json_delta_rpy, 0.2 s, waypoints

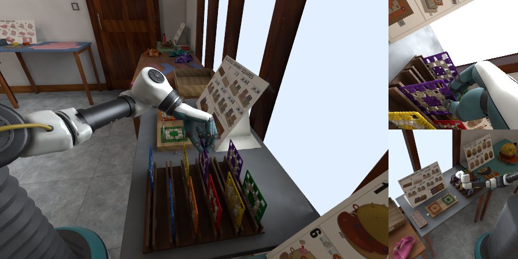R 380 -589 118, -32 -38 -87, 57 -81 14, 1, tips 15 38 124, 24 55 125, 6 55 125, -10 40 61, -21 40 55. Base. Camera -1 -700 445, 78 29 -56, 37 -93 3

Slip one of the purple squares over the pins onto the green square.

{"arm": {"position": {"x": 3.6, "y": 4.0, "z": 27.1}, "rotation": {"roll": -2.9, "pitch": 5.7, "yaw": 6.4}, "grip": 0.00, "thumb": {"thumb_x": 1.8, "thumb_y": 14.2, "thumb_z": -5.1}, "index": {"index_x": -1.3, "index_y": -6.2, "index_z": -2.0}, "middle": {"middle_x": -0.7, "middle_y": -7.0, "middle_z": -3.2}, "ring": {"ring_x": 0.0, "ring_y": 0.0, "ring_z": -3.0}, "little": {"little_x": 0.0, "little_y": 0.0, "little_z": -2.0}}}
